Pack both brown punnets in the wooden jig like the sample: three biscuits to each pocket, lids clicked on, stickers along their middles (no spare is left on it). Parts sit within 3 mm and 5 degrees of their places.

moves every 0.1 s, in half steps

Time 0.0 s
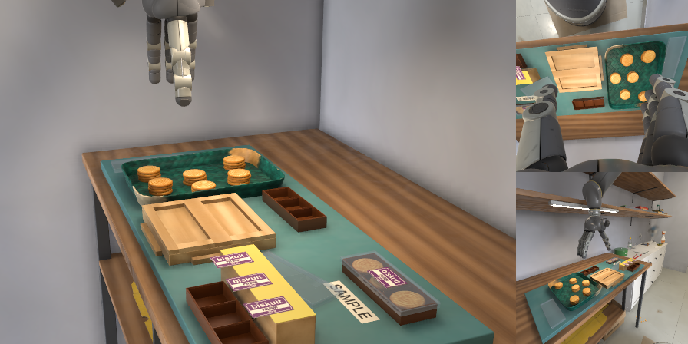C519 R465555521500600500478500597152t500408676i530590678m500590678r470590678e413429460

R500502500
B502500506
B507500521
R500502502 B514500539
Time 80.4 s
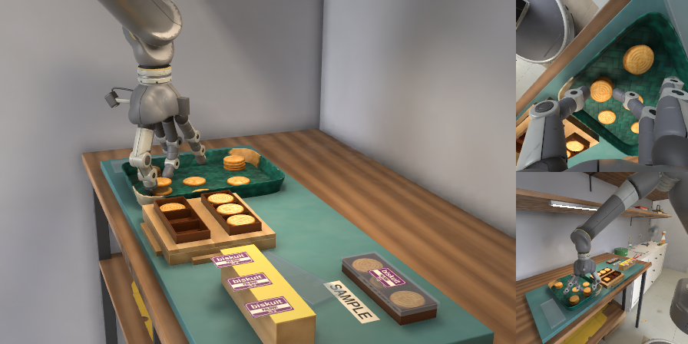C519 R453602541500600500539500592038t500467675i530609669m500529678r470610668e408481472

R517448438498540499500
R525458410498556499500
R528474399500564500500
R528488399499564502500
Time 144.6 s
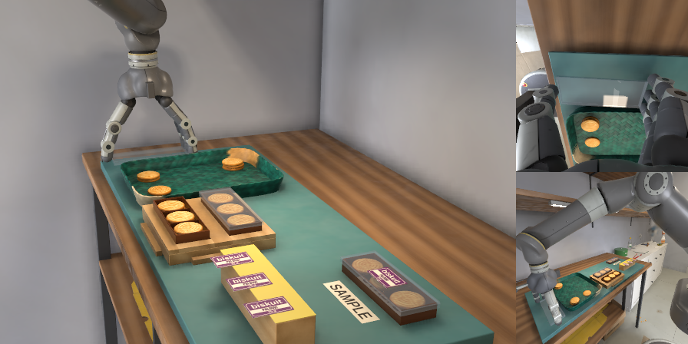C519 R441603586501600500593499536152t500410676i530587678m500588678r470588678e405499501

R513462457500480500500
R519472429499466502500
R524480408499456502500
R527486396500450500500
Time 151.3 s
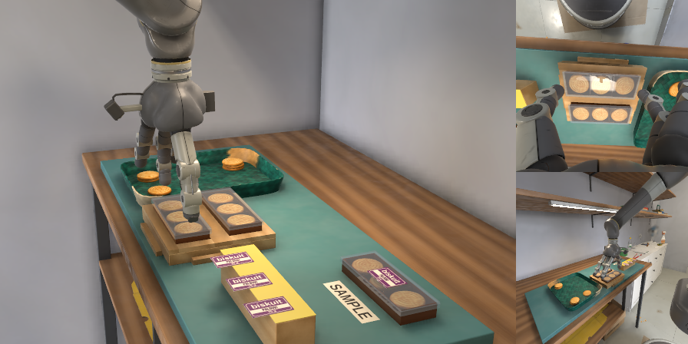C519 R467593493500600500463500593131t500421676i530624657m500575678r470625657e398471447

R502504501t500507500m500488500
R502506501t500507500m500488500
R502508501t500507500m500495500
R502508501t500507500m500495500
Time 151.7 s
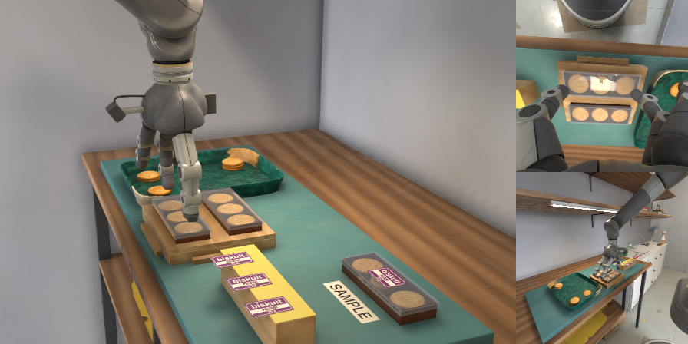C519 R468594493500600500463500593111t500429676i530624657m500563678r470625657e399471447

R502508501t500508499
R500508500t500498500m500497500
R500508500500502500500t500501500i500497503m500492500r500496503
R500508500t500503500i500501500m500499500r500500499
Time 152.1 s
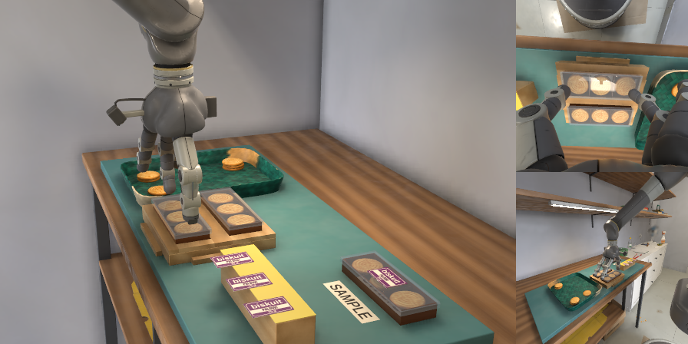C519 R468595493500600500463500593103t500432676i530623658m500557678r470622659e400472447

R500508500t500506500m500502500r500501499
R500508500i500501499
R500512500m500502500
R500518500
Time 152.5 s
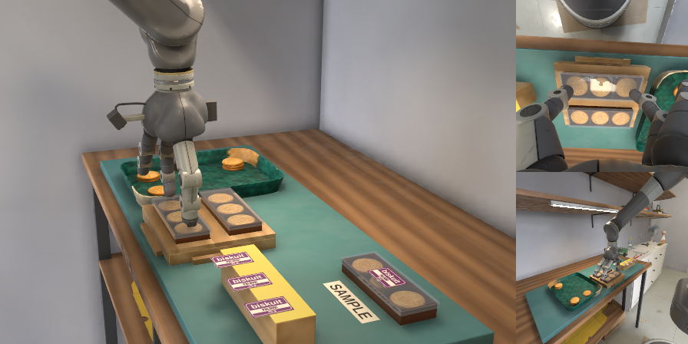C519 R468596494500600500463500593101t500436676i530624657m500560678r470625657e401472448

R500524500
R500528500
R500532500t500501500
R501536498
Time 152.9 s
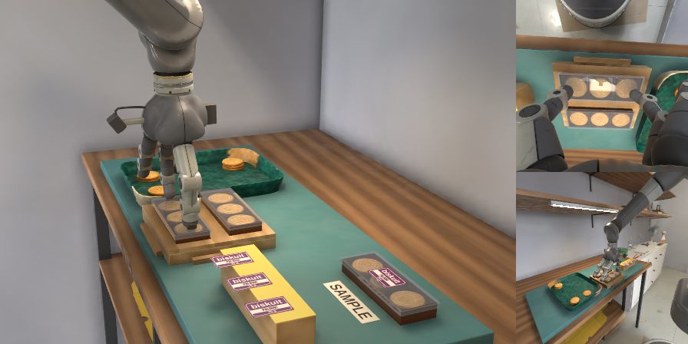C519 R468598494501600501463500593101t500436676i530625657m500560677r470625657e402472448

R501536498t500502500m500500502
R501532498
R501516498
R503498499t500503501m500500503
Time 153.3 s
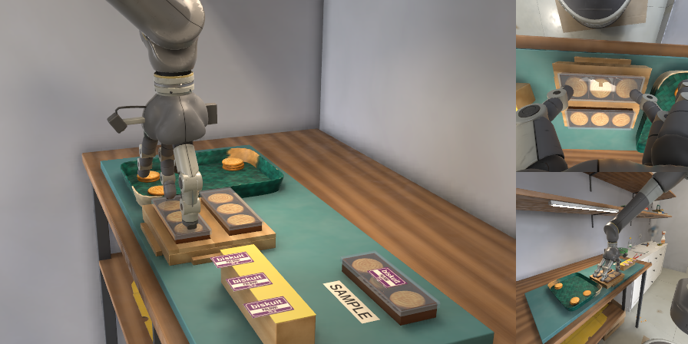C519 R468598493500600501463499593101t500437675i530625657m500561677r470625657e402472448

R516486507
R535482516t500501500
R562488523t500499500m500499499
R581498530
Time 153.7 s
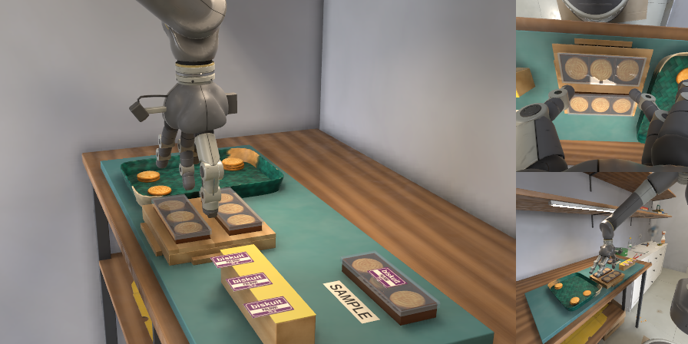C519 R478594498500600500463500593099t500438676i530625657m500560679r470625657e406474449

R574508527
R553514519
R526516510
R507518503
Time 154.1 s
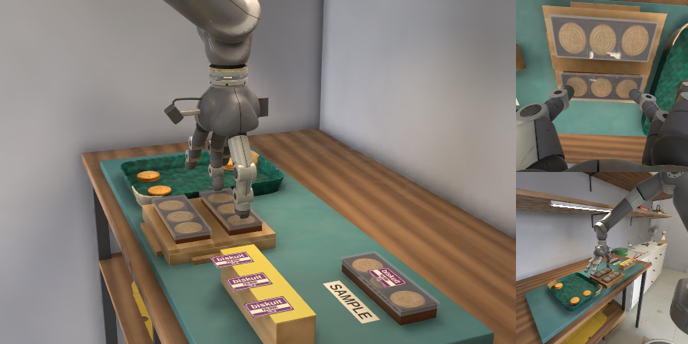C519 R488597501500600500463500593099t500438676i530625657m500560678r470625657e417480453

R499522502
R498526499
R498532499
R498536499m500501501
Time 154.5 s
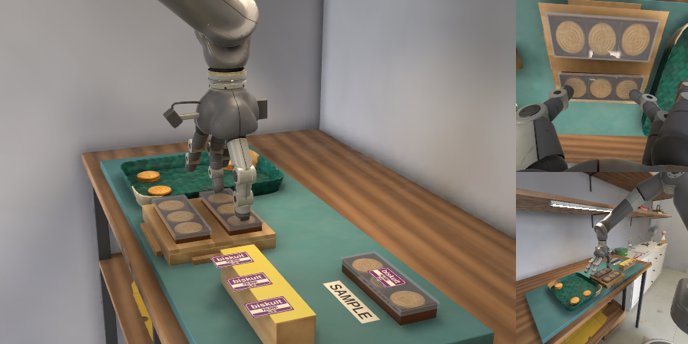C519 R488598502501600501463500593100t500437675i530625657m500560677r470625657e418480453

hold
R499532497
R499518497m500502502
R499500497
R498488499m500502502
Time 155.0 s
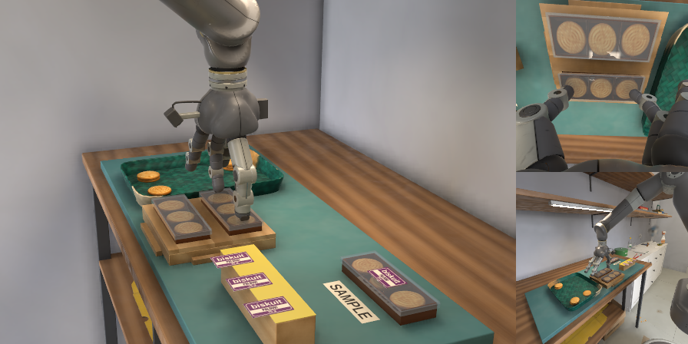C519 R488597501500600501464499593100t500437676i530625657m500561678r470625657e417480453

R498480499m500501501
R500484500m500499500
hold
R500502500
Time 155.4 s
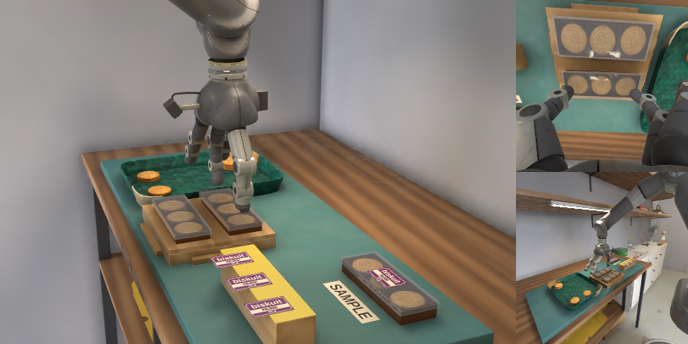C519 R488594502500600500463500593101t500437676i530625657m500561679r470625657e416479452

hold
hold
hold
R499492482t500504500m500497499
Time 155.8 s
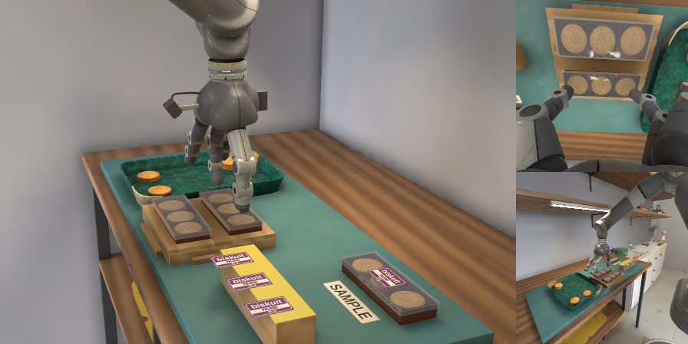C519 R488594501500600500463500593101t500437676i530625657m500561679r470625657e416479452

R498482460t500512500m500489499
R499482429498500499500m500489500
R498490407m500488497
R497494395t500505500m500488491
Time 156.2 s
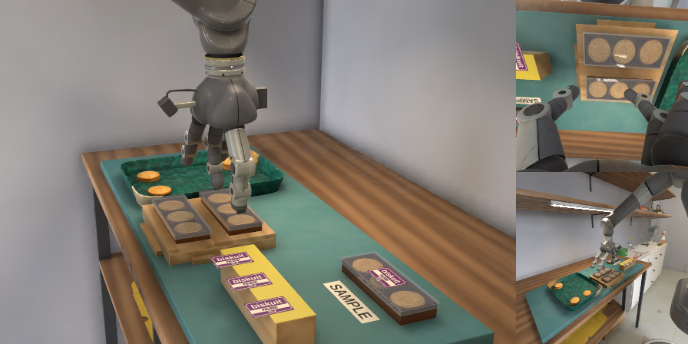C519 R487591490501600499463501593081t500447676i530625657m500551678r470625657e410475447

R495498388t500506497m500487486
R496504386498500499500t500510490m500488486
R496508391t500512485m500490491
R496510397497500501500t500512485m500497496
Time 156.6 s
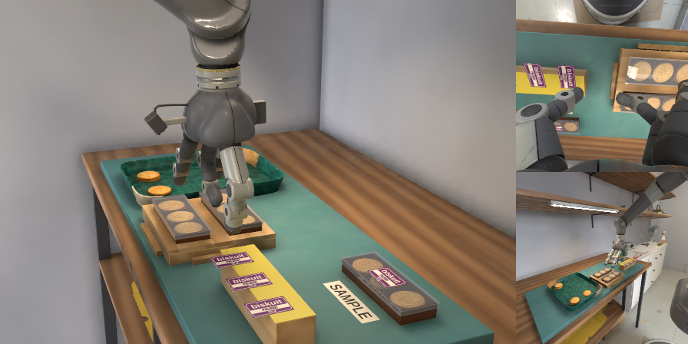C519 R487590463501600499463501593051t500458668i530625657m500532661r470625657e404472440

R499514405t500509490m500497499
R500516432t500506495
R497518457t500499506i500499501m500496499r500498502
R497512481496500498500t500492507i500501500m500499500r500501500
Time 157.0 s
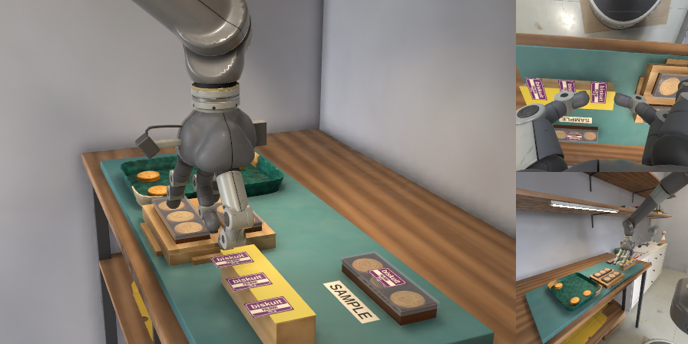C519 R487593447501600499463501593039t500467658i530624657m500529660r470624657e404472436

Rt500498500
Rt500502496
R500502500499500502500t500504496r500499500
Rt500503498
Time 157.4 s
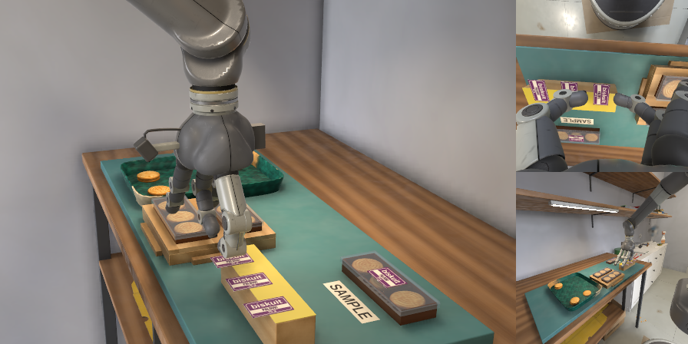C519 R487594446501600497463503593040t500465658i530624657m500529660r470624658e404472437

hold
Rt500502500r500503497
Rr500503497
R500506500r500503497
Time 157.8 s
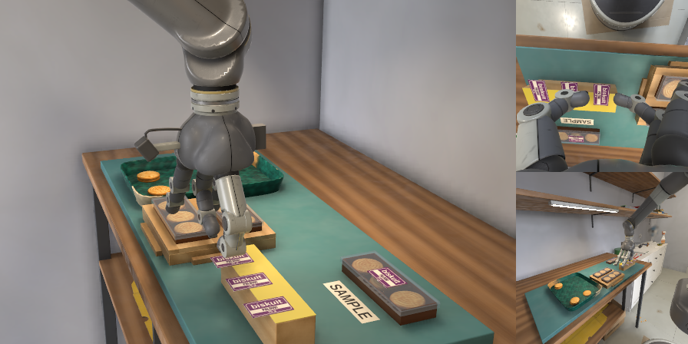C519 R487594446501600497463503593038t500468658i530624658m500529660r470619662e404472437

R502518501
R501530503501502498500r500503497
R499534502r500503497
R498530499r500503497
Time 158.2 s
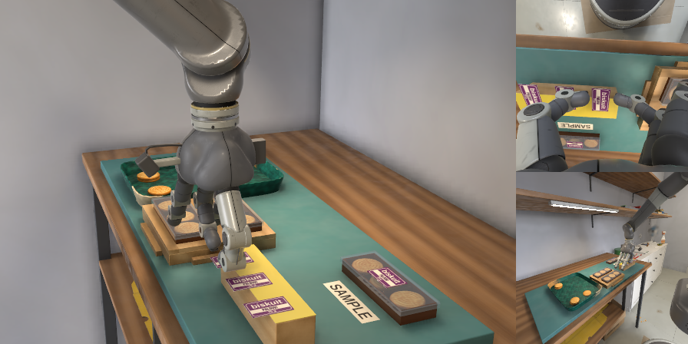C519 R487599446501600498464503593038t500468658i530624658m500529660r470616664e406473437

R500518500r500505496
hold
R500502500r500506495
Rr500505496
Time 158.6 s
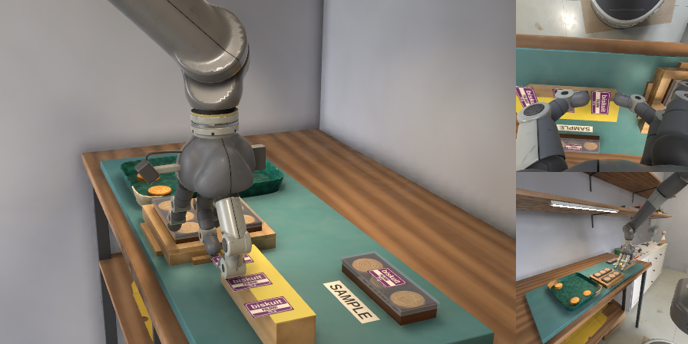C519 R487601446502600498464503593038t500468658i530624658m500529660r470621660e407474437

Rr500504496
hold
hold
Rt500509500m500492500
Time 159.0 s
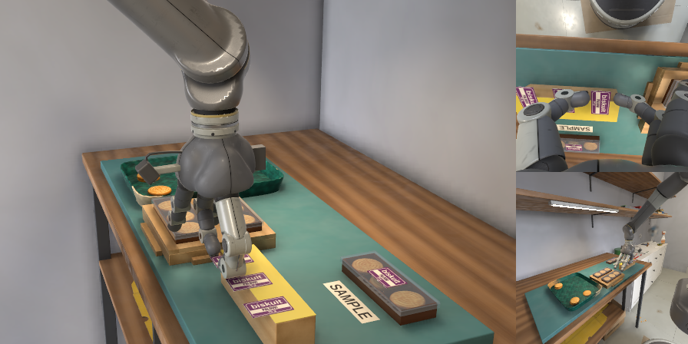C519 R487601446502600498464503593038t500468658i530624658m500529660r470624657e407474437

Rt500501499i500500499m500498499
Rt500502499i500498502m500497499r500495504
Rt500505500i500501499m500495500r500501500
Rt500509500m500496500
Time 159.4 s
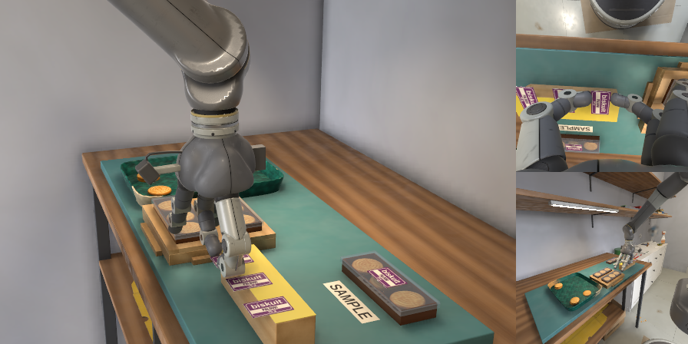C519 R487601446502600498464503593026t500473658i530622660m500523660r470623658e407474437

Rt500504500m500496500
Rt500498499m500499500
Rt500499499i500501499m500497499r500496503
Ri500498501m500498499r500493506
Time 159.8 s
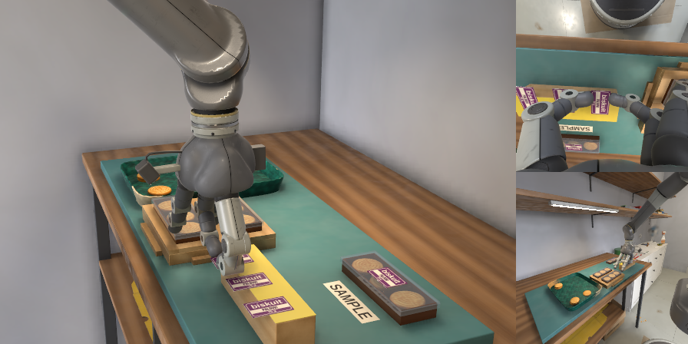C519 R487601446502600498464503593023t500474658i530622660m500521660r470624657e407474437

R500502500t500502499i500497502m500497499r500493506
R500500500i500498502r500493505
R500498500r500493505
R500494500i500502498r500494504
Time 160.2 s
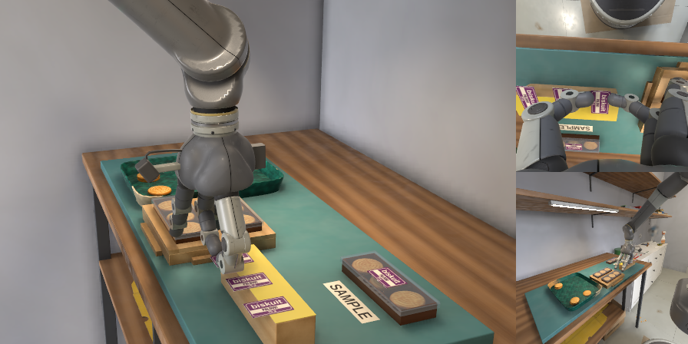C519 R487600447502600498464503593021t500475657i530616665m500519659r470614665e407473437

R500492500t500502500m500498500r500496503
R500488500
R500484500
R500486500t500502499m500497499
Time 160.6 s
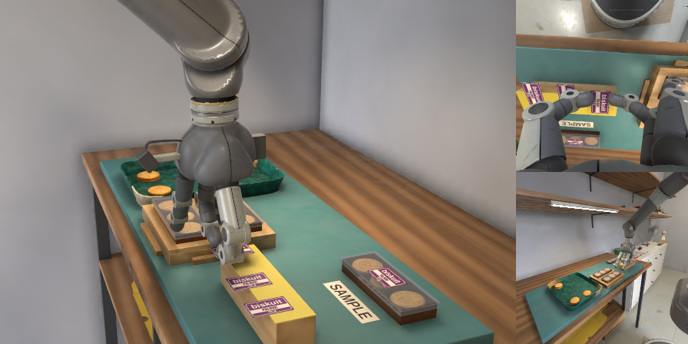C519 R487597447502600498464503593020t500476658i530612668m500519660r470611667e405473437

hold
hold
hold
R501494513499510502500
R500486529501522503500
